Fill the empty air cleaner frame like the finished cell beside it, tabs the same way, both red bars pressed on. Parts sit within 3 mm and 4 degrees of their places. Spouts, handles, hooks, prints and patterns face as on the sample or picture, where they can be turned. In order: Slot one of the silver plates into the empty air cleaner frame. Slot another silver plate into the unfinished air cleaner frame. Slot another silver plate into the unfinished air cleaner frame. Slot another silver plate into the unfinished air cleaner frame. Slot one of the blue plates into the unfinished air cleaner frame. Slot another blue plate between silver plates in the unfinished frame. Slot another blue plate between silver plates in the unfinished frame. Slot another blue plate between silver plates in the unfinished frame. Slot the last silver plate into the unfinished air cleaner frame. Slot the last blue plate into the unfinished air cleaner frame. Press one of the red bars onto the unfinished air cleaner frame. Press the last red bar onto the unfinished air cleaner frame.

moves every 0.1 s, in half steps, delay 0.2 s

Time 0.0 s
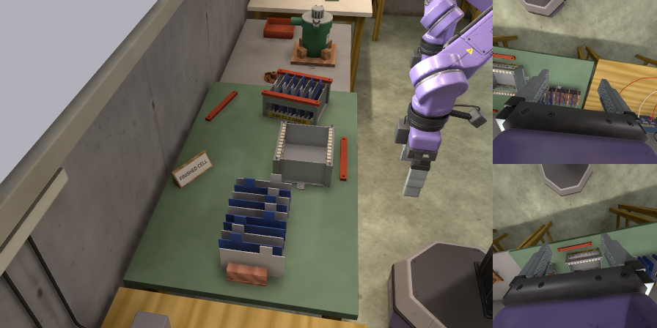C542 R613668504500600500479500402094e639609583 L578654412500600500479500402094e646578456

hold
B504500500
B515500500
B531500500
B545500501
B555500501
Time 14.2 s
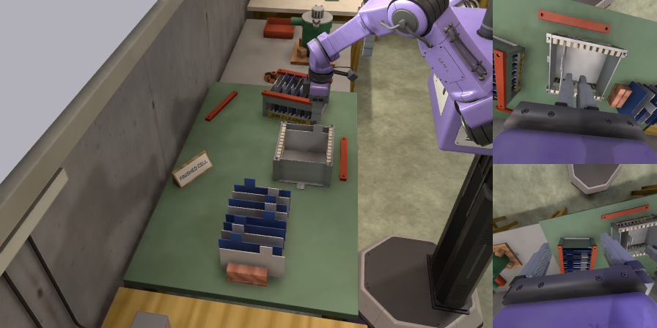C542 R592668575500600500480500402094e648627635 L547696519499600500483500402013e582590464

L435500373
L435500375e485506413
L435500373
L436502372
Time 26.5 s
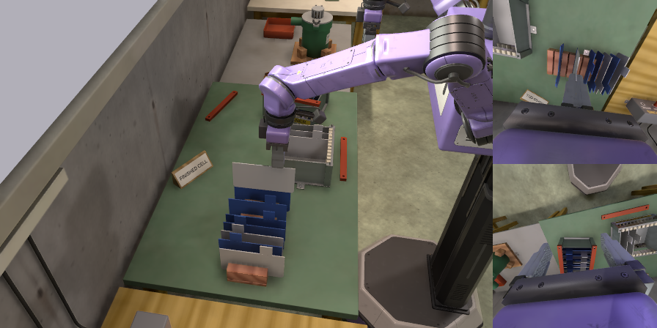C542 R592668575500600500480500402094e648627635 L518680456500600500483500401001e586587422

L573500635
L574500637e508480570
L574500637e507484572
L574500637
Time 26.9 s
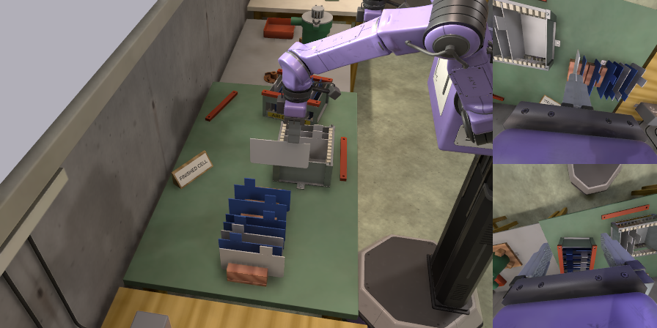C542 R591668575500600500480500402094e648627635 L530679478500600499483499401001e588582434

L571504635
L569510632
L559532610
L544554584
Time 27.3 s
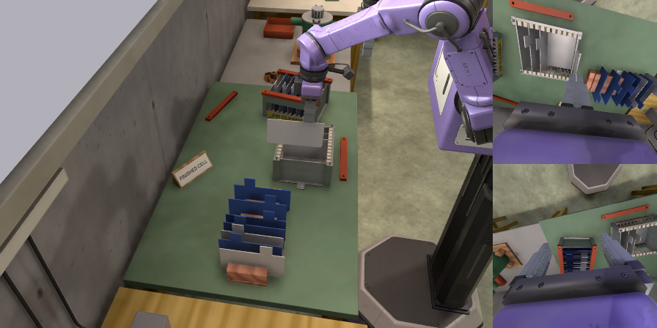C542 R591668575500600500480500402094e648627635 L541679499500600499483499401001e590581448

L526562550
L512556525
L504538509
L501524502
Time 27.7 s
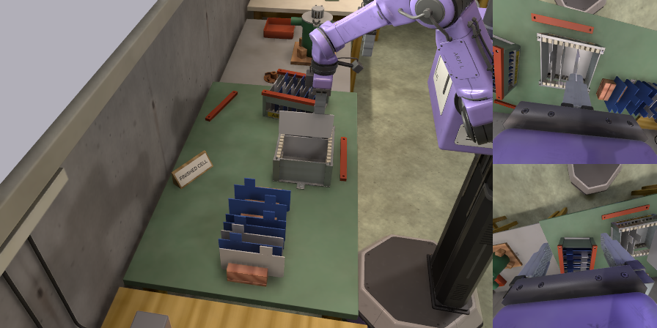C542 R592668575500600500480500402094e648627635 L549687512500600499483499401001e588583458

L500512500
hold
hold
hold
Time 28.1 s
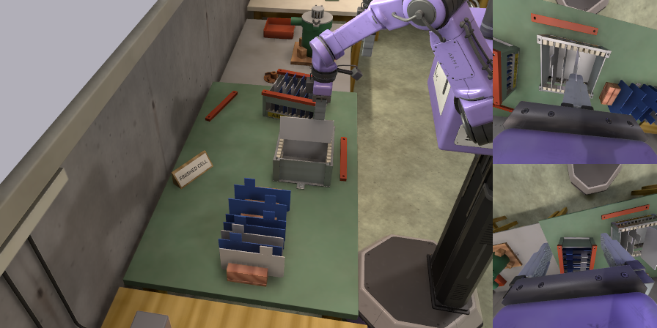C542 R592668575500600500480500402094e648627635 L549691513500600500483500401001e587584459

hold
L502512499
L502526499502502499500
L502550499
L500568500e473528519
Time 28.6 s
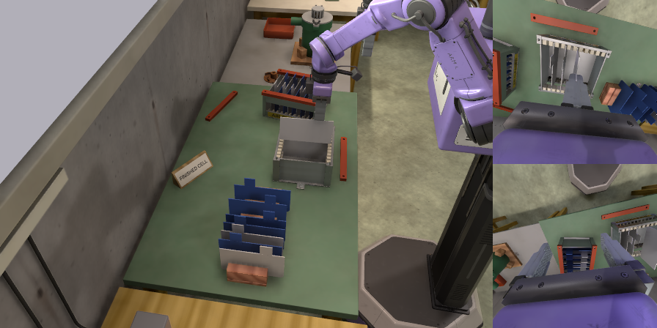C542 R592668575500600500480500402094e648627635 L549692513500600500483500401001e587585460

L500586500501500502500e469538530
L500594500
L500582500
L500564500
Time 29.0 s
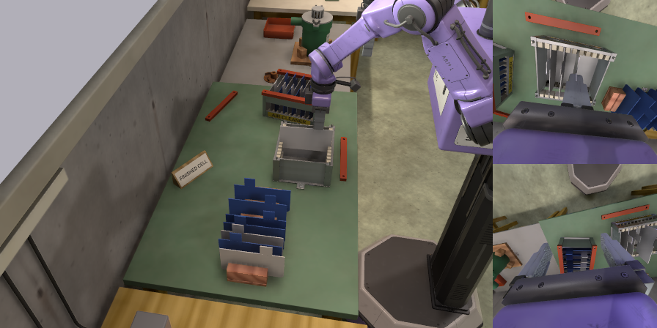C542 R591668575500600500480500402094e648627635 L549701513500600500482500402001e583588463

L500540500
L500524500
L500510500
L500504500
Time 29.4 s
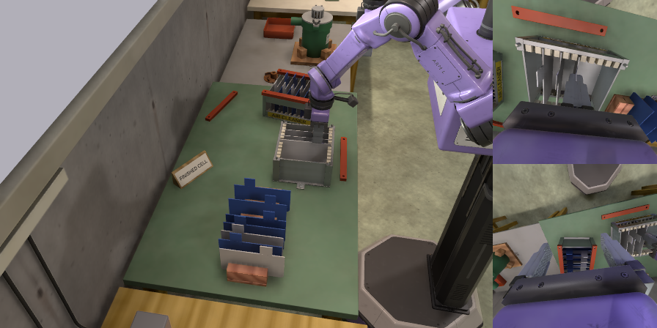C542 R591668575500600500480500402094e648627635 L549714513500600500483500402001e579595468

hold
hold
L500500500500500500512
hold
hold
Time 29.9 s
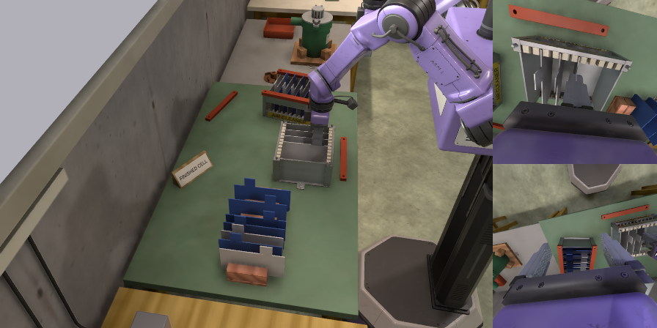C542 R592668575500600500480500402094e648627635 L549714513500600500483500402001e579595468

hold
L500498500
L500484500
L499462498
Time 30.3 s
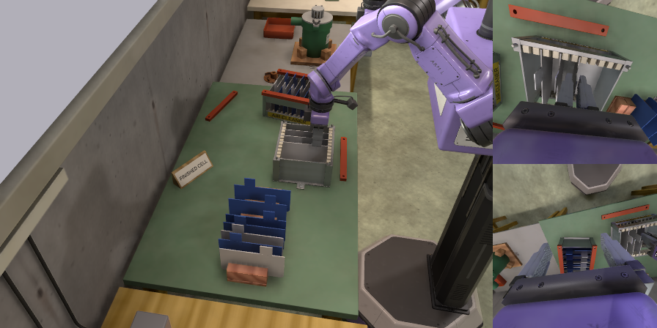C542 R591668575500600500480500402094e648627635 L549715513500600500483500402013e579595468

L500426494
L496400484
L485400457
L472420425
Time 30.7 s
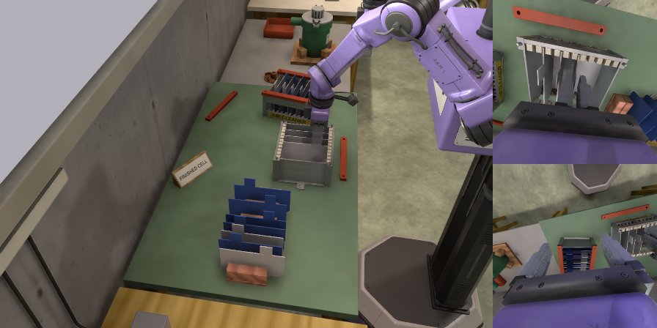C542 R591668575500600500480500402094e648627635 L549708513499600500483500402013e582590464

L459452396e504476408
L451478375e495488405
L447494366e492498404
L447500362e494504408
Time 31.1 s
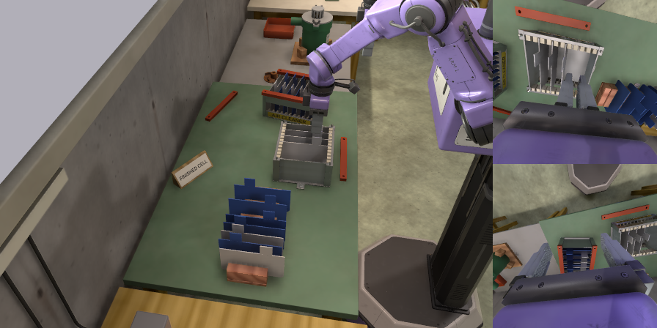C542 R592668575500600500480500402094e648627635 L545696503499600501483501402013e585585454

L449502361e497508411
L449500361e500512412
L447502362e501516416
L445502362e502520418
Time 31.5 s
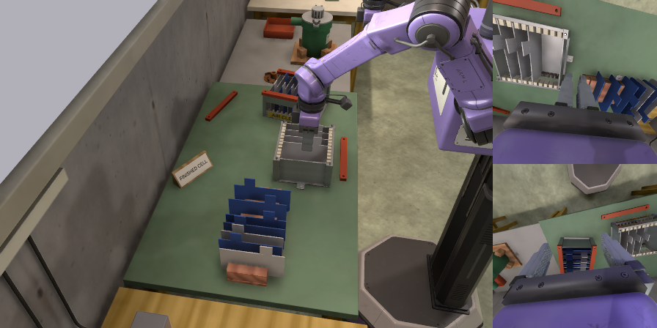C542 R591668575500600500480500402094e648627635 L537695482500600501483501402013e584585438

L445502361e503522421
L447500362e503526426
L447500360e504528429
L447500362e503532432
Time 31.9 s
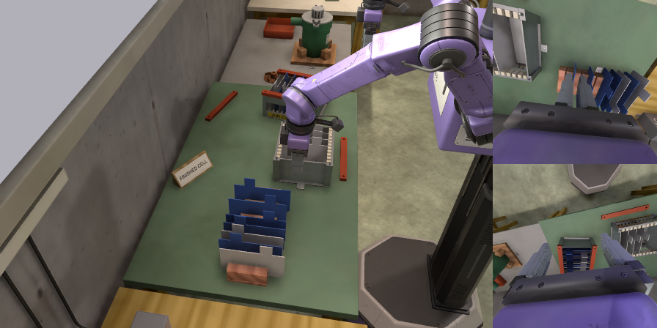C542 R591668575500600500480500402094e649627635 L527695457500600501483501402013e584589421

L447500362e501536437
L447502362e499540442
L447504362e496544448
L449510367e490548454
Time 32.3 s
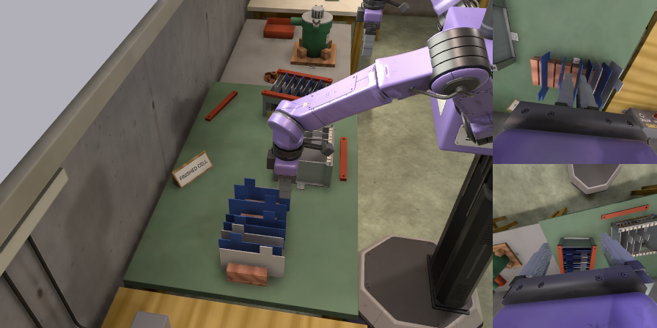C542 R592668575500600500480500402094e649627635 L518695435500600501483501402013e584595410

L458534388e482550464
L467560416498498501500e473552476
L480574450e469548487
L489574478
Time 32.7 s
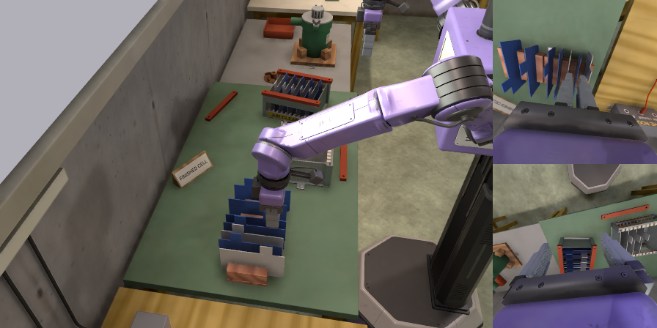C542 R592668575500600500480500402094e649627635 L511697416500600501483501402013e583600404

L496562495
L498550501
L500534500
L498522501
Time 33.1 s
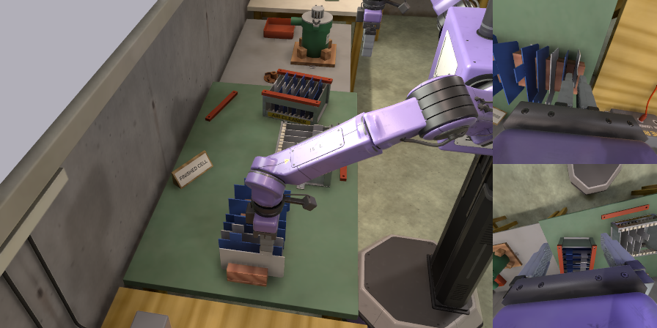C542 R591668575500600500480500402094e648627635 L508709410500600500483500401013e578608403

L500512500
hold
hold
hold
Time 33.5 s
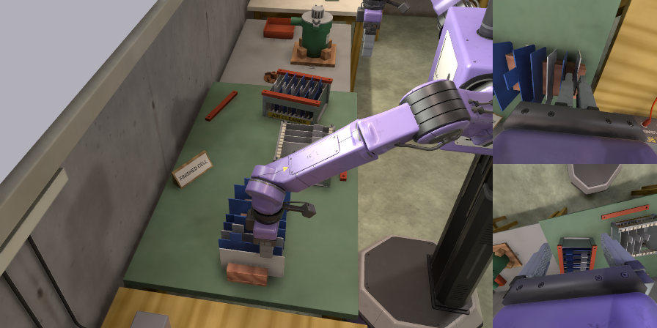C542 R591668575500600500480500402094e648627635 L508713410500600500483500401013e577610403

hold
L500500500500500500487
hold
hold
hold
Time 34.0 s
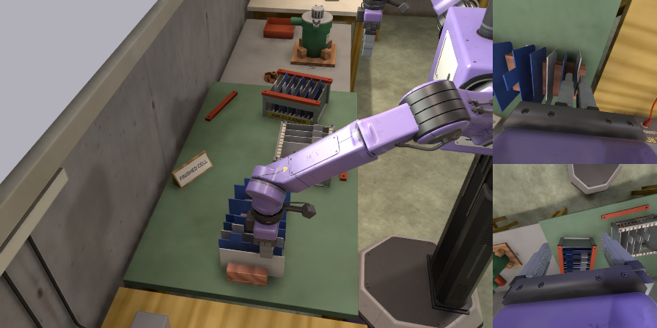C542 R591668575500600500480500402094e648627635 L508713410500600500483500401001e577610403

L501490504
L501476504
L501446504
L499412503
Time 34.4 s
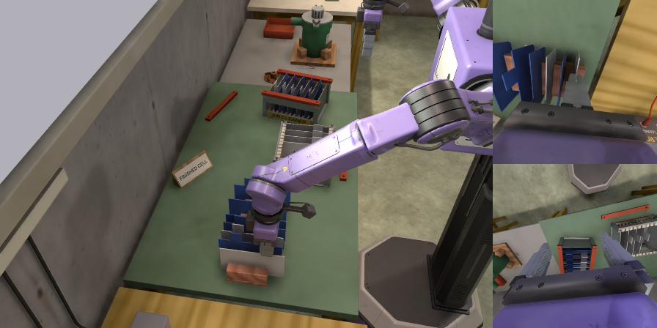C542 R591668575500600500480500402094e648627635 L508712410500600500483499401001e577609403

L501382504e541454495
L502364506e546452497
L510366520e546448503
L520382546e543444515
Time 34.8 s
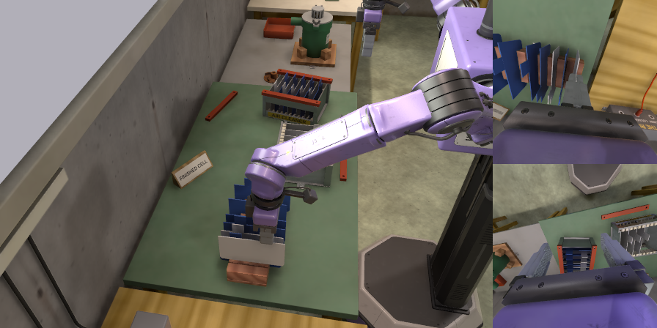C542 R591668575500600500480500402094e648627635 L508696410500600500483500401001e582602403

L533410577e538444526
L543444603e530448533
L550472620
L553488629
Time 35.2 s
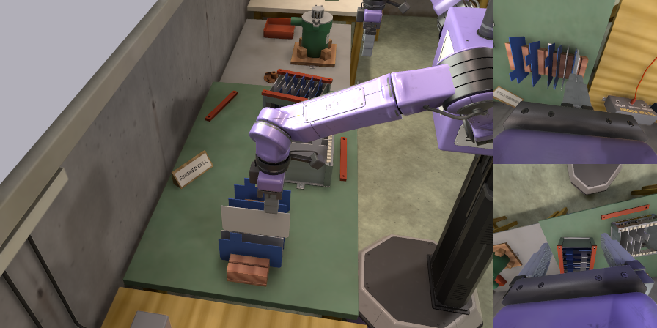C542 R591668575500600500480500402094e648627635 L512680420499600500483500401001e589593406

L554496631
L554498631e508466553
L555500633e506470553
L555500633
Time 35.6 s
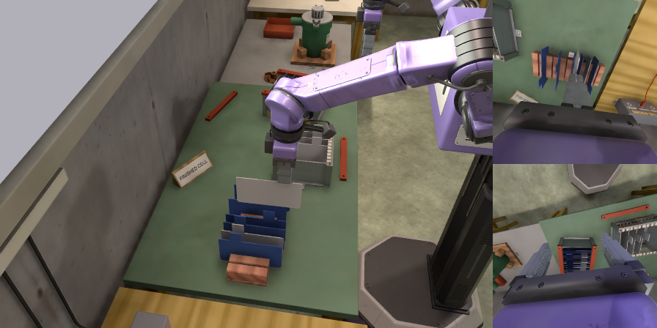C542 R591668575500600500480500402094e648627635 L521679441499600500483500401001e591586415

L555500633
L554498631
L555498633502502499500
L555500633e499484569
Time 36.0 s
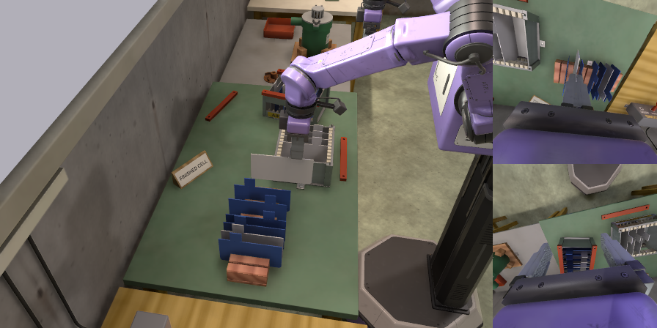C542 R591668575500600500480500402094e648627635 L530679462500600500483500401001e592582425

L555500633e498488572
L555500633e499490574
L554502631e501494579
L553508629e498498582
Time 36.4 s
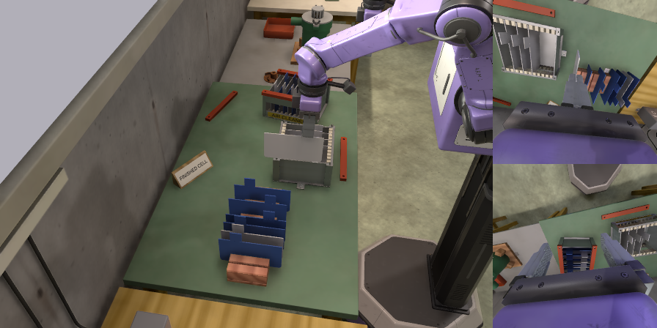C542 R591668575500600500480500402094e648627635 L538679480500600500483500402001e592580434

L547526613e492506578
L536548585e482514569
L521560554e478520552
L510556526
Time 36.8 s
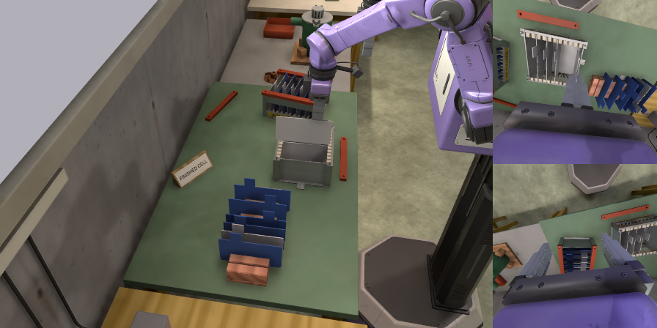C542 R592668575500600500480500402094e648627635 L547682502500600500483499402001e592579450

L502542510
L501526502
L500514500
L500506500
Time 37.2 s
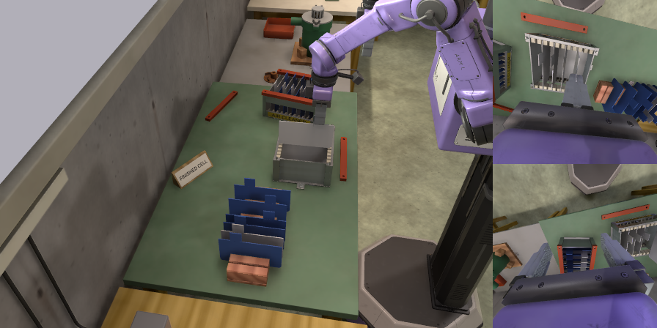C542 R591668575500600500480500402094e648627635 L548690505500600500483500402001e589582454

L500502500
hold
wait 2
L500512500
L500528500
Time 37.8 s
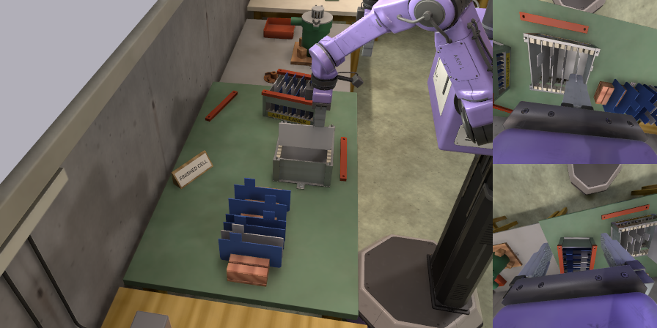C542 R591668575500600500480500402094e648627635 L548691505500600500483500402001e588582455

L500550500
L502568499
L500584500
L500594500
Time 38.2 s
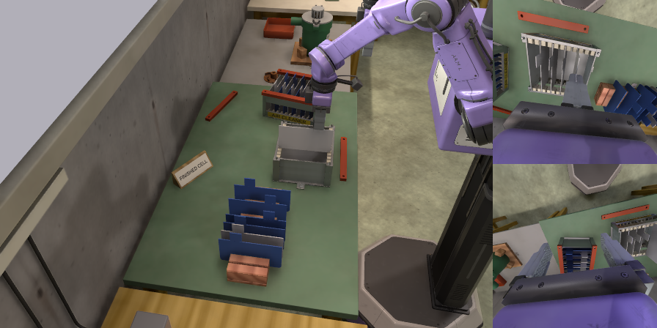C542 R592668575500600500480500402094e648627635 L548696505500600500483500402001e586585458

L500584500
L502566499
L502542499
L502524499
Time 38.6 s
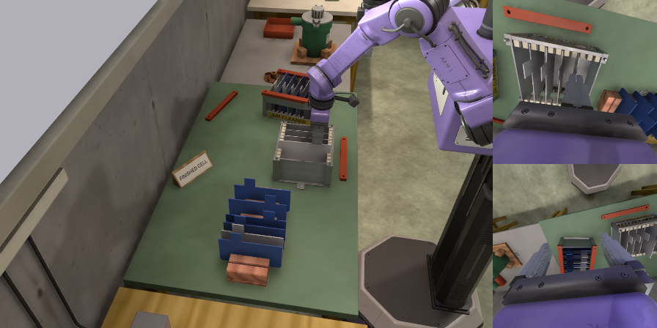C542 R591668575500600500480500402094e648627635 L548710505500600500483500402001e581591464

L500510500
hold
hold
hold
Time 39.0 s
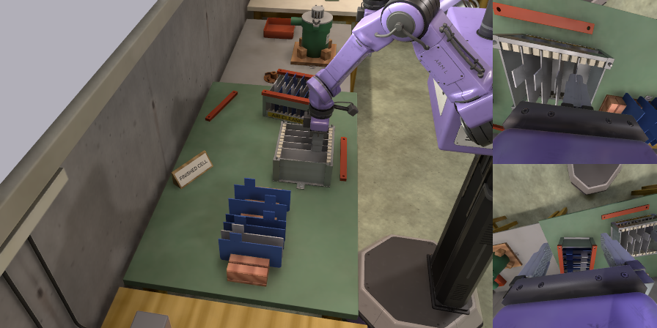C542 R592668575500600500480500402094e648627635 L548715505500600500483500402001e579593465

L500500500500500500512
hold
hold
hold
L500490500
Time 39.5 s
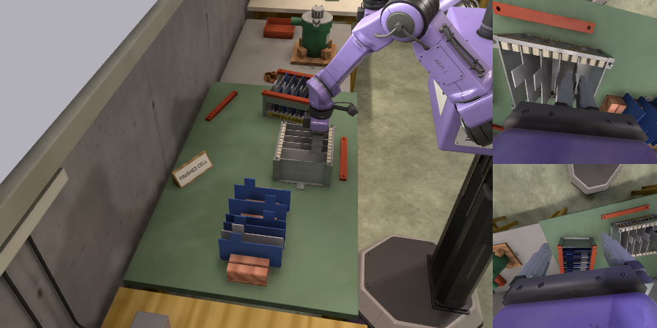C542 R592668575500600500480500402094e648627635 L548715505500600500483500402013e579593465

L502474499
L499442498
L497408493e533456453
L483396474e532454435
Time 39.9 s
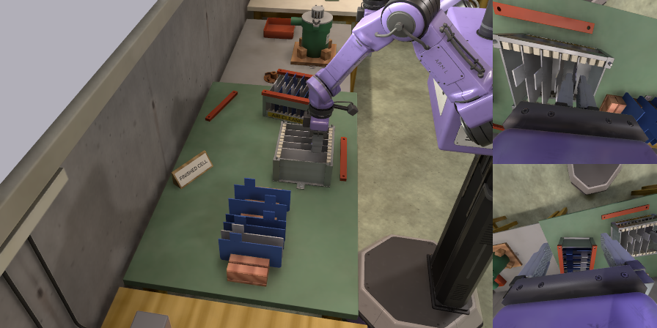C542 R591668575500600500480500402094e648627635 L548713505500600500483500402013e581591464

L465410443e521464423
L445438414e504480419
L429468391e490496416
L420488381e483510419
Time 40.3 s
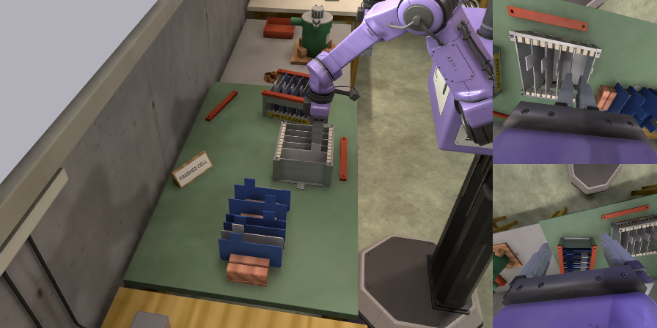C542 R592668575500600500480500402094e648627635 L546699502500600501483500402013e585585456

L418498375e479518420
L419500373e479522425
L419500373e479524426
L419502373e479528431
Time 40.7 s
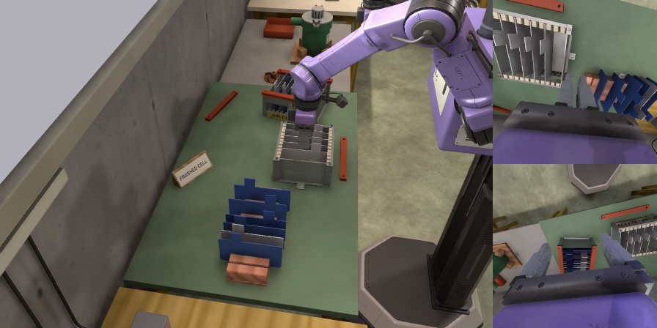C542 R591668575500600500480500402094e649627635 L532695482500600501482501402013e582586439

L418504373e478534433
L426520383e474540446
L438546404e467548461
L459568435498498501500e463550478
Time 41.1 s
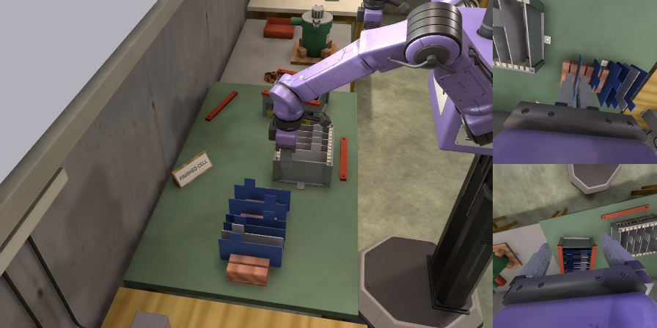C542 R592668575500600500480500402094e649627635 L519695461500600501482501402013e578592428

L477576464
L490570487
L497560497
L500544500
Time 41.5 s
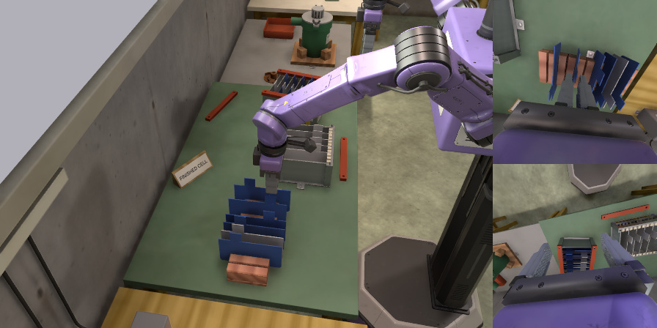C542 R591668575500600500480500402094e648627635 L512705451501600500483501401013e572599425

L501530502
L501516502
hold
L500502500
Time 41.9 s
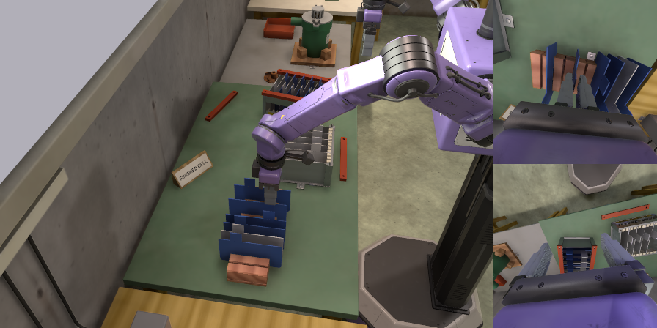C542 R591668575500600500480500402094e648627635 L512712451500600500483500401013e570602426

hold
hold
hold
L500500500500500500487
hold
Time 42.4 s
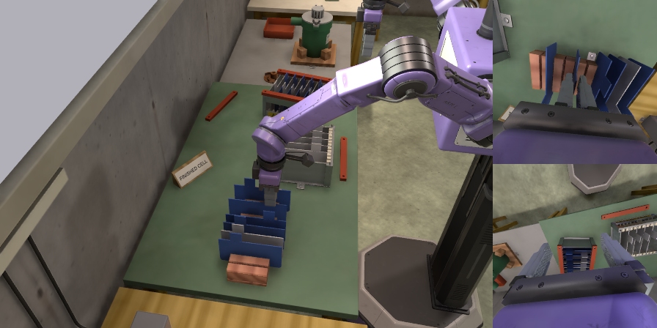C542 R591668575500600500480500402094e648627635 L512713451500600500483500401013e570602426

hold
hold
L500492500
L500476500
L500446500
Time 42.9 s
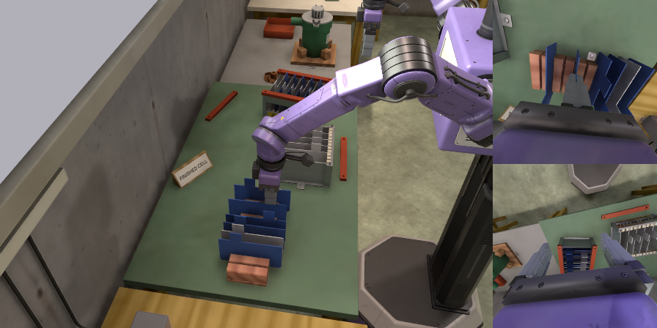C542 R591668575500600500480500402094e648627635 L512713451500600500483500401001e570602426

L502412499
L501382502
L501366504
L507368523500512500500e549452489
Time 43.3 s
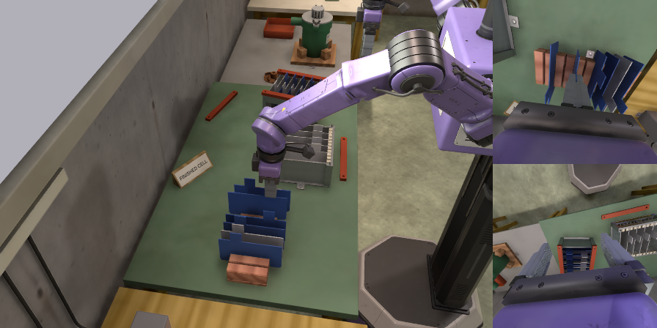C542 R591668575500600500480500402094e648627635 L512701451500600500483500401001e574596425

L515384550500532500500
L524412581500560500500
L529448605500590500500
L531474617500614500500
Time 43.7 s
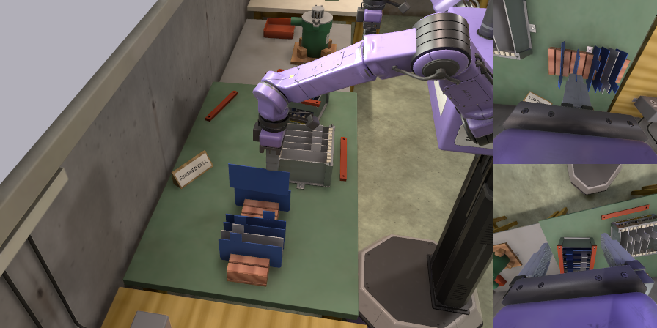C542 R592668575500600500480500402094e648627635 L514682457500600500470500405001e581590424

L532492619500626500500
L530498613500630500500e468526513
L530500609500632500500e465530514
L529498605500632500500e464534517
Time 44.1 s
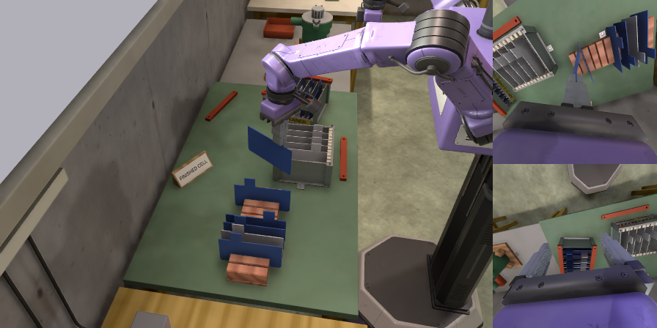C542 R591668575500600500480500402094e648627635 L519679476500600500418500443001e579591427

L529498605500632500500e464534523
L528500603501632502500
L528500603503630501500
L528500603502630499500
